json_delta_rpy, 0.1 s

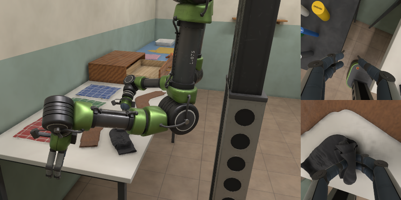R 407 -182 23, 0 32 -95, 2 -95 -32, 6, tips 0 -11 142, 12 12 144, -12 12 144. L 433 373 150, 20 6 -98, 26 -97 0, 34, tips 0 26 145, 12 -25 147, -12 -25 147. Base. Camera 21 938 642, 20 -91 -37, -97 -23 3

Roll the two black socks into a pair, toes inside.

{"right": {"rotation": {"roll": -1.0, "pitch": 0.0, "yaw": 0.0}, "grip": 0.00}}
